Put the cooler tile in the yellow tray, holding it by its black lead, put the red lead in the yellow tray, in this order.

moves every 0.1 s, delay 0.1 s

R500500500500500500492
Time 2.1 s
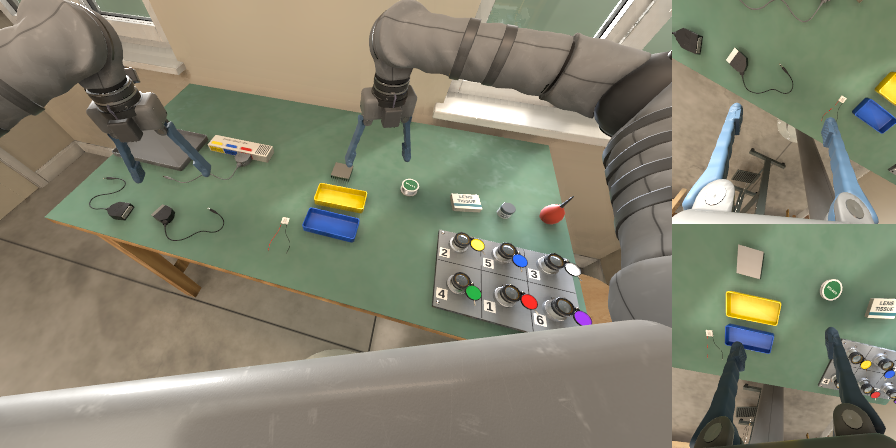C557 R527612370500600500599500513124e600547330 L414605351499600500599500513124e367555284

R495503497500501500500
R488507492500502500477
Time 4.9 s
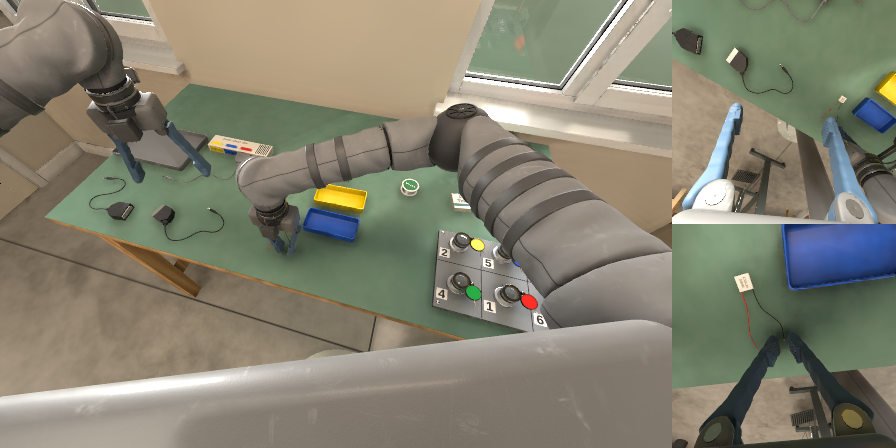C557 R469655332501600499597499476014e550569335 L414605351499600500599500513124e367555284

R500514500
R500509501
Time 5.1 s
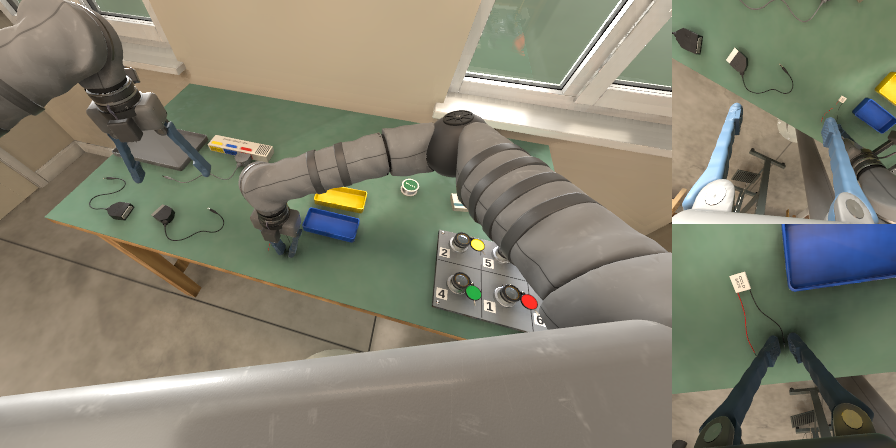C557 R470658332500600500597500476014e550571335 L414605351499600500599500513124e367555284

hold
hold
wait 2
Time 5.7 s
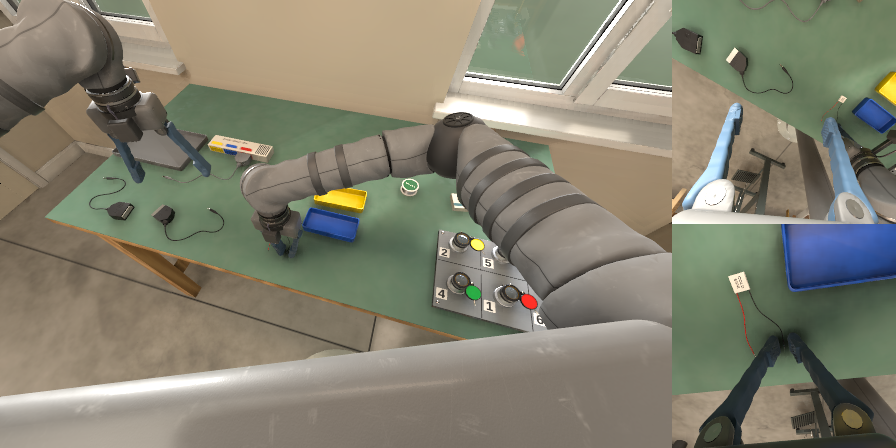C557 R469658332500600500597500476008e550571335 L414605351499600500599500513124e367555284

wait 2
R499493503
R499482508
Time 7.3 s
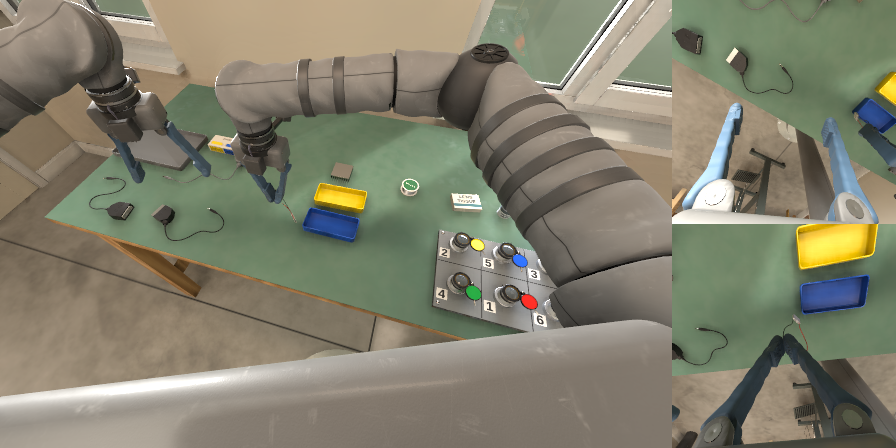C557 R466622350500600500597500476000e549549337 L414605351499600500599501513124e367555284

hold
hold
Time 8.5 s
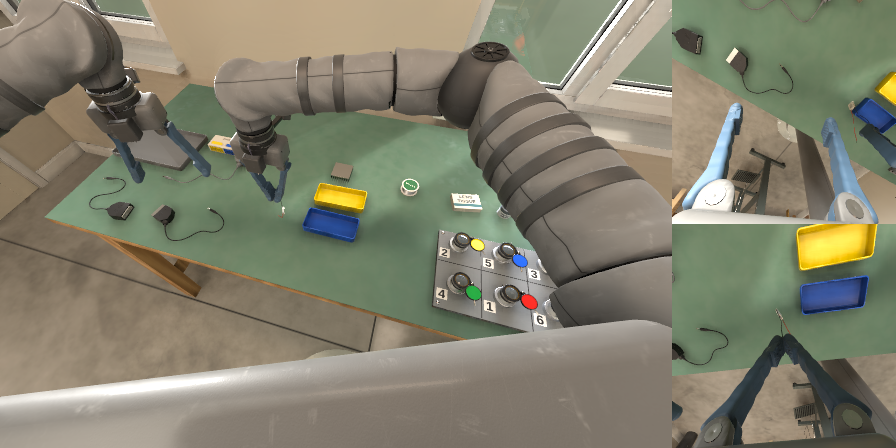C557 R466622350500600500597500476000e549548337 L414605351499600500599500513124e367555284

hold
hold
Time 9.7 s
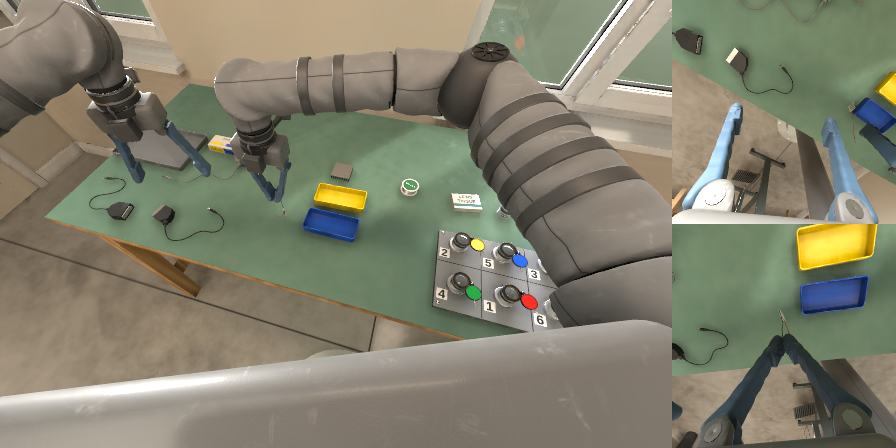C557 R467622350500600500597500476000e549548337 L414605351499600500599500513124e367555284

R532500530500510500500
R543500540500512500500e533503503
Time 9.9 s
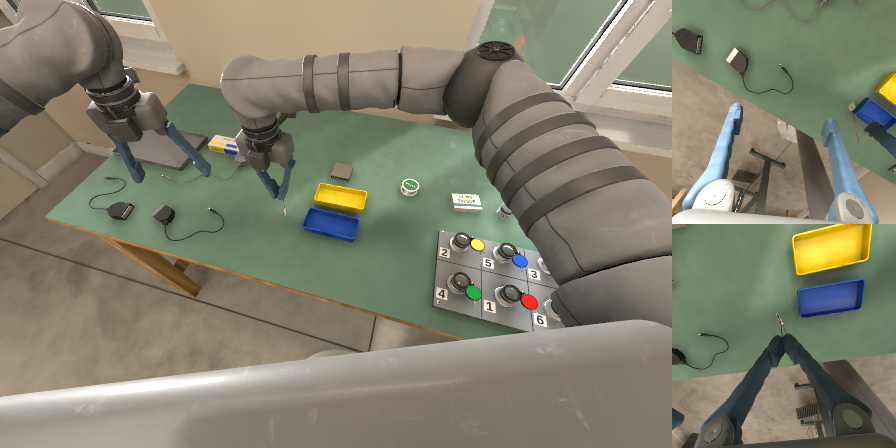C557 R469622353500600500596500473000e550548337 L415605351499600500599500513124e367555284

R550500547500514500500
R552500548500515500500
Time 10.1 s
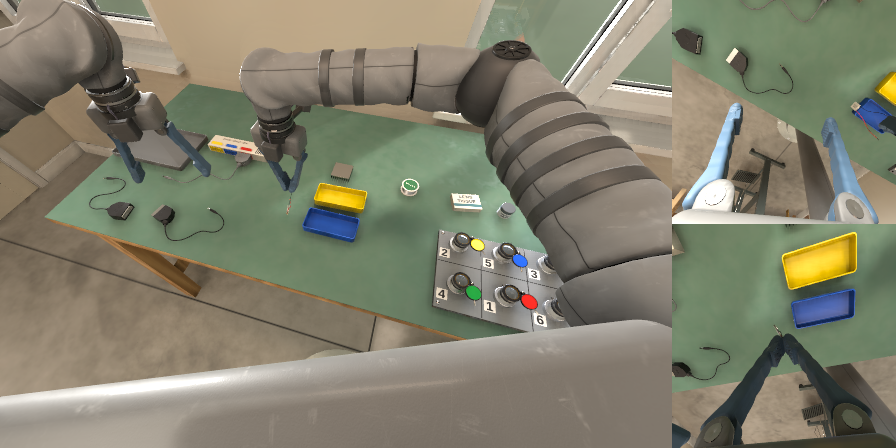C557 R478622361500600500593500464000e558549338 L414605351500600500599500513124e367555284

R545500542500513500500
R535500532500511499500
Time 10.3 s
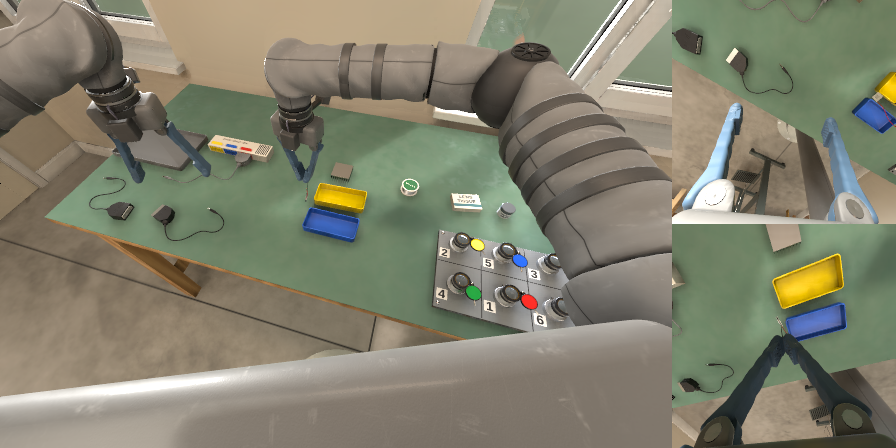C557 R486622369499600500590501457000e564549338 L414605351499600500599500513124e367555284

R522500520
R512500510
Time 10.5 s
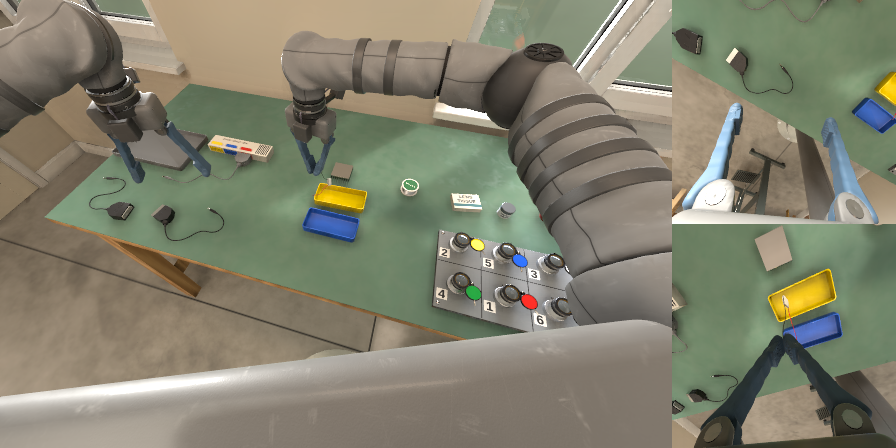C557 R490622373500600500588500453000e566549338 L414605351500600500599500513124e367555284

hold
hold
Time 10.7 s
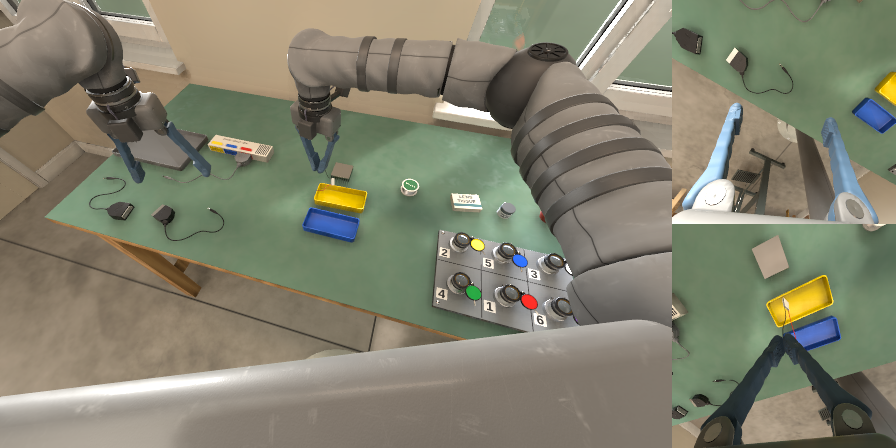C557 R492622374500600500588500452000e567549338 L414605351499600500599500513124e367555284

hold
hold
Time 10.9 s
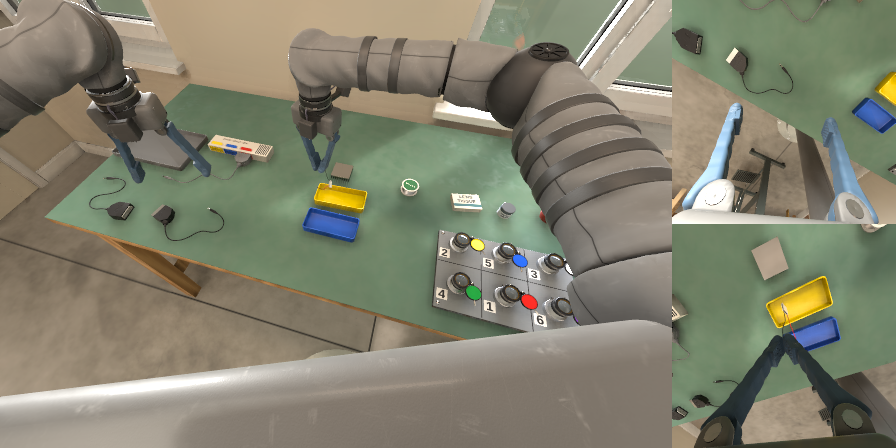C557 R492622374500600500588500452000e567549338 L414605351499600500599500513124e367555284

hold
hold
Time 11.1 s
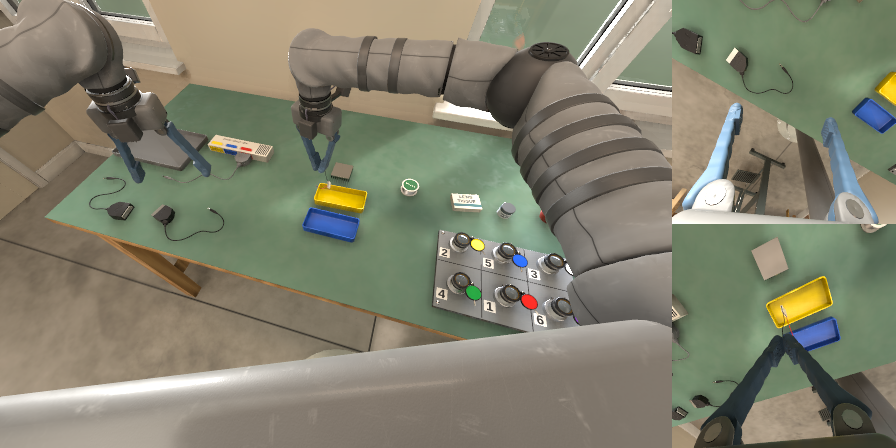C557 R492622374500600500588500452000e567549338 L414605351499600500599500513124e367555284

hold
hold
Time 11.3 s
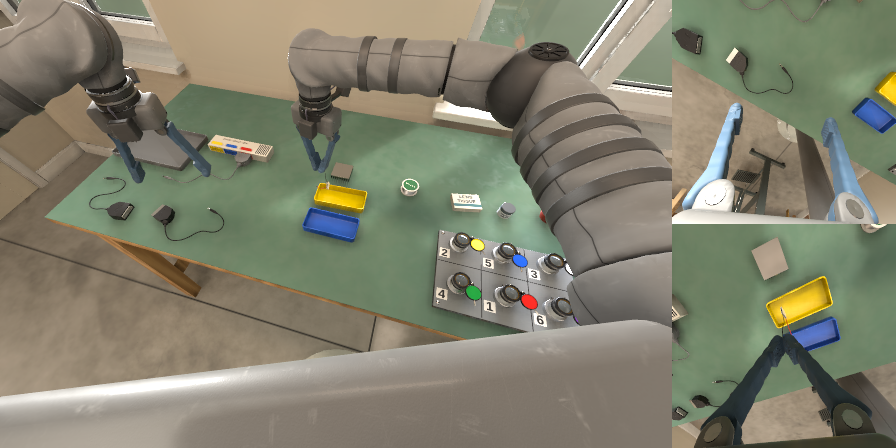C557 R492622374500600500588500452000e567549338 L414605351499600500599500513124e367555284

hold
hold
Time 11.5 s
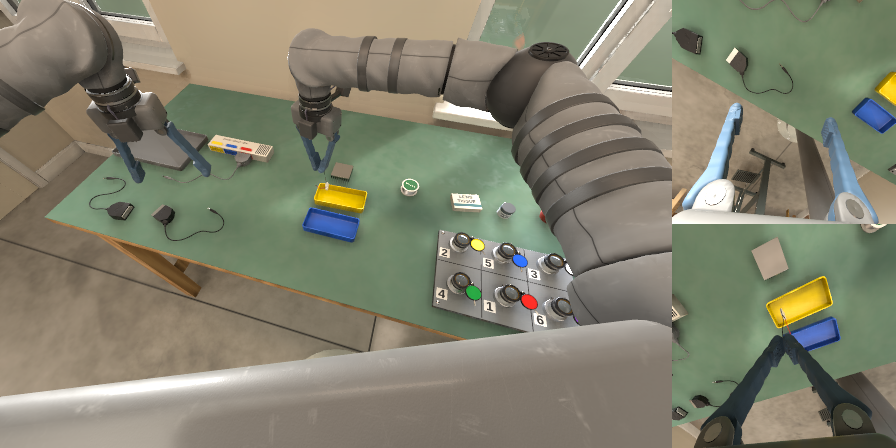C557 R492622374500600500588500452000e567549338 L414605351499600500599500513124e367555284

hold
hold
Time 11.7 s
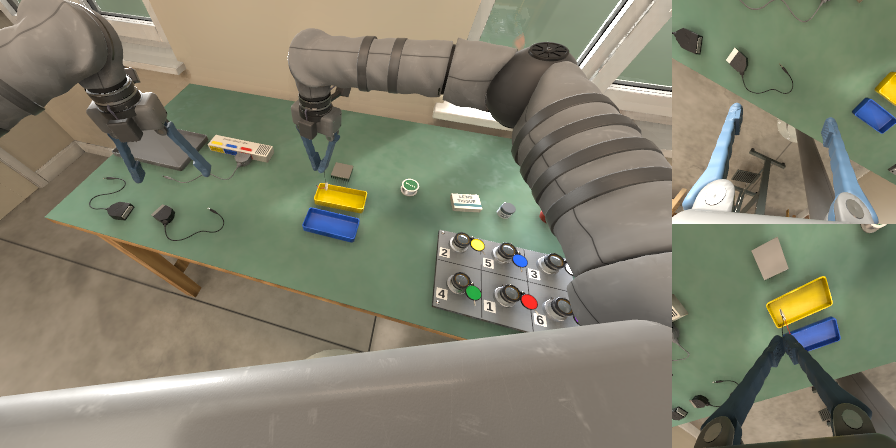C557 R492622374500600500588500452000e567549338 L414605351499600500599500513124e367555284

hold
hold
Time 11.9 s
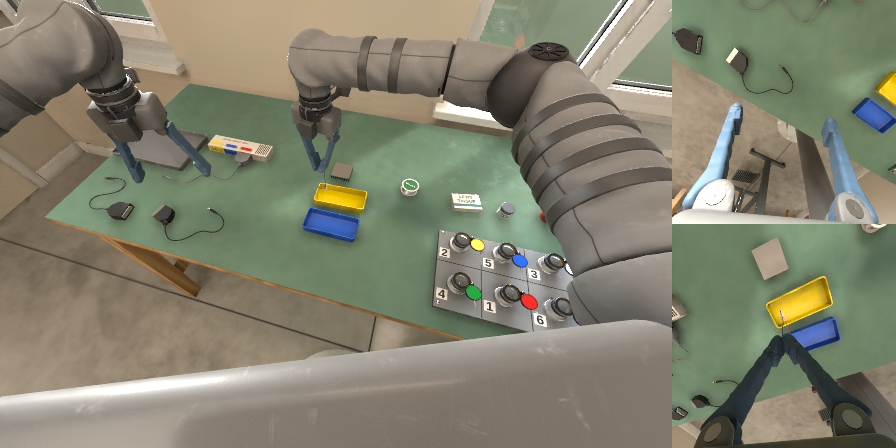C557 R492622374500600500588500452000e567549338 L414605351499600500599500513124e367555284

hold
hold
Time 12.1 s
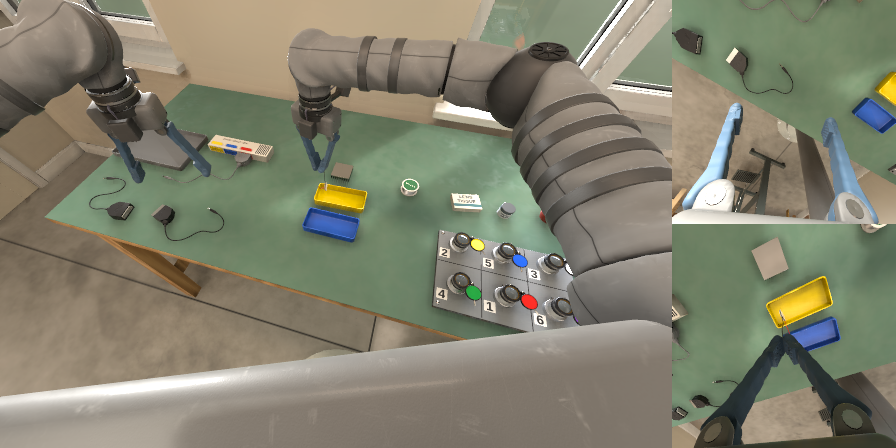C557 R492622374500600500588500452000e567549338 L414605351499600500599500513124e367555284

R500509500
R500519500
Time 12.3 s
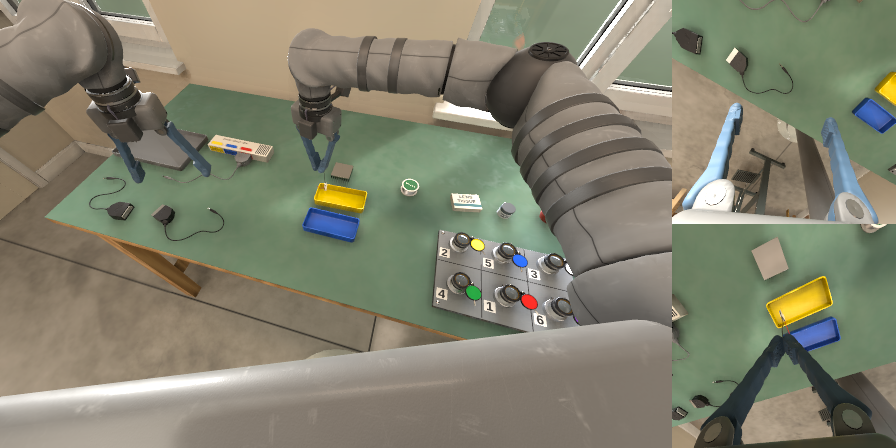C557 R492623374500600500588500452000e567549338 L414605351499600500599500513124e367555284

R503529498
R507533495
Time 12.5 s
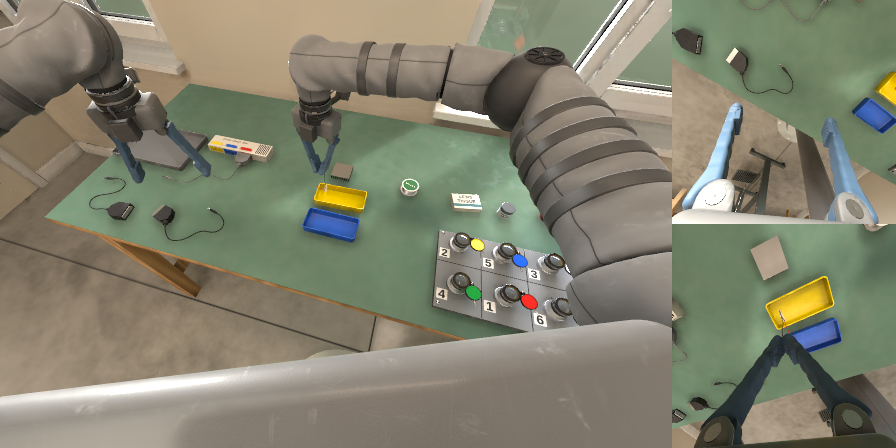C557 R492627374501600500588500452000e566552338 L414605351499600500599500513124e367555284

R517529490
R524523484500499501500
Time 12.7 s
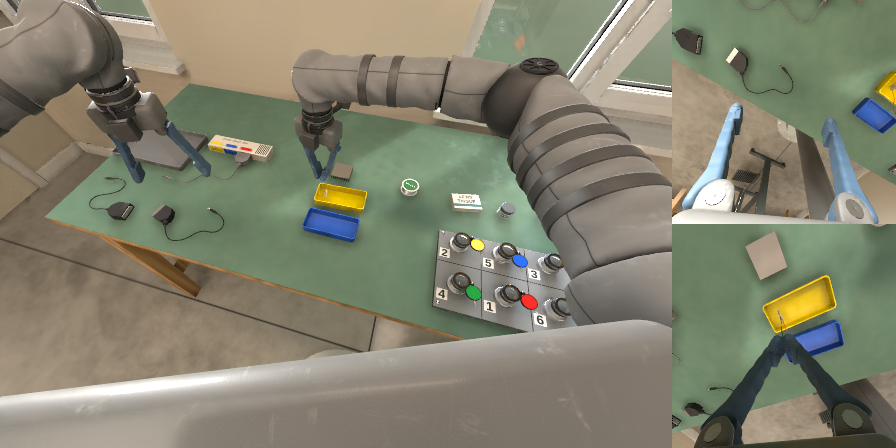C557 R494632372501600500588500452000e568555338 L414605351499600500599500513124e367555284

R527520481500494501500
R525522478500487500500
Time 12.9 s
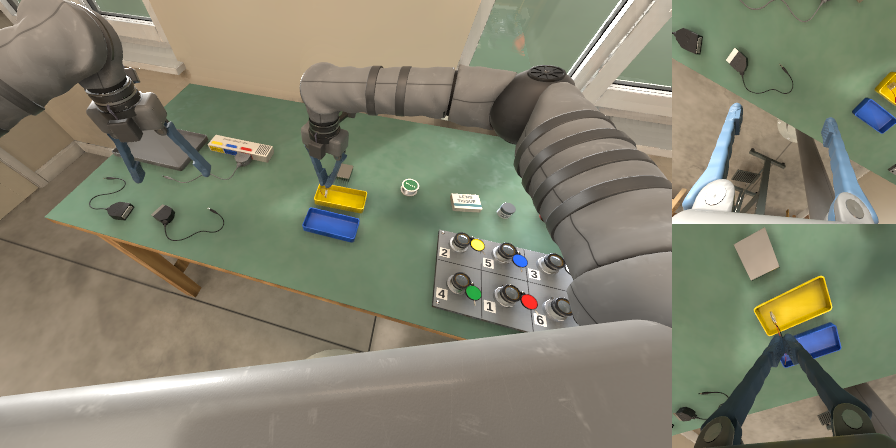C557 R498635370500600501588500453000e574556337 L415605351500600500599500513124e367555284

R520526477499479500500
R516528479500473500500
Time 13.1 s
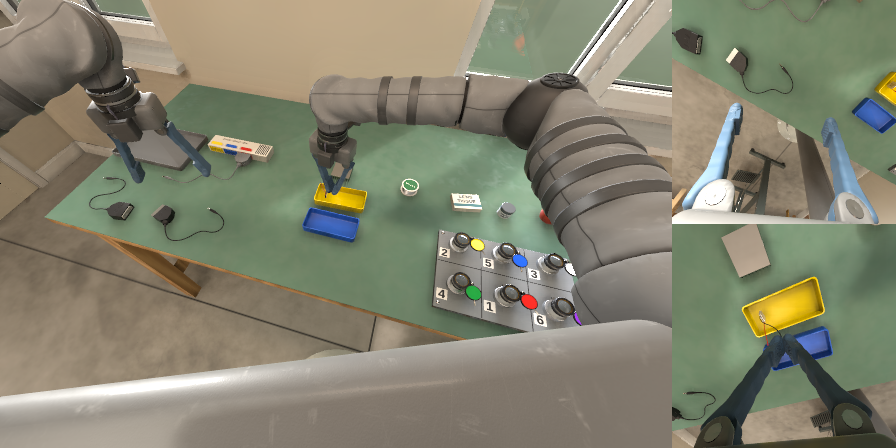C557 R502639366500600500593500462000e578559336 L414605351500600500599500513124e367555284

R513528482500470500500
R510526486500469500500
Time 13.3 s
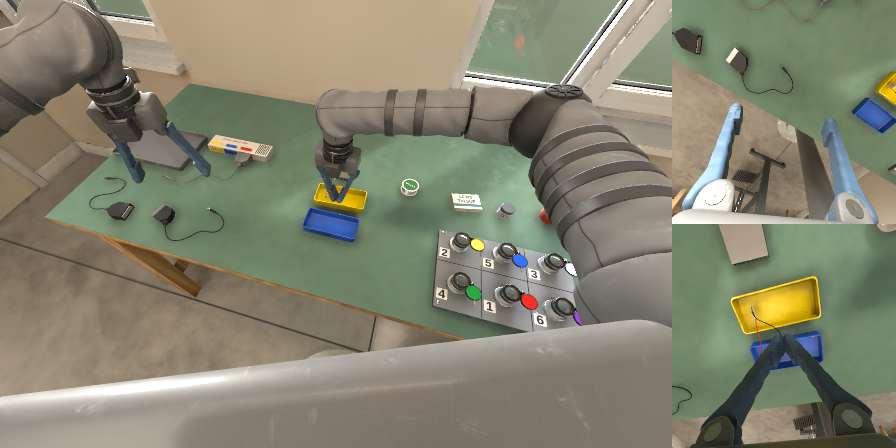C557 R504643363500600500597500478000e581562335 L414605351500600500599500513124e367555284

R506521489500473500500
R504516493499479500500
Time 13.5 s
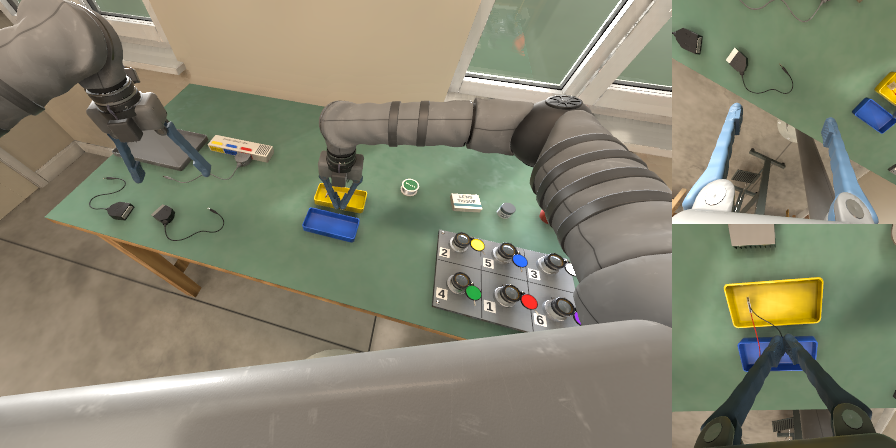C557 R505647361500600500600500494000e583566334 L414605351500600500599500513124e367555284

R502510497500487500500
hold
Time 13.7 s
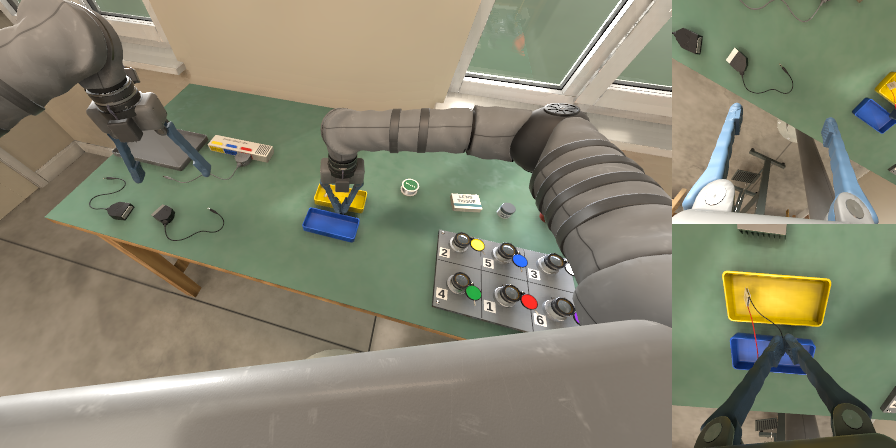C557 R506649360500600500600500502000e583567334 L414605351500600500599500513124e367555284

hold
R500500500
